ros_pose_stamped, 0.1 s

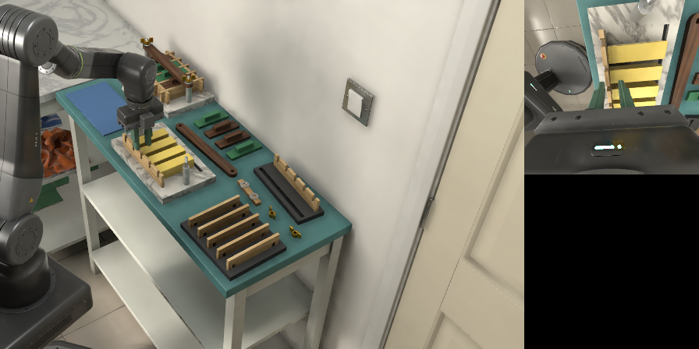R 509 31 86, 0 0 -100, 96 -29 0, 24. Base. Camera -471 -981 1234, 63 40 -66, 59 -80 7
pose: {position: {x: 0.5089, y: 0.0308, z: 0.0862}, orientation: {x: -0.802, y: -0.597, z: 0.001, w: 0.000}}
gripper: {position: 0.0239}
base: {forward: 0.0000, left: 0.0000, turn_left: 0.000}

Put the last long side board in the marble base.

pose: {position: {x: 0.5317, y: -0.0070, z: 0.0913}, orientation: {x: -0.805, y: -0.593, z: 0.001, w: -0.001}}
base: {forward: 0.0001, left: 0.0001, turn_left: 0.000}
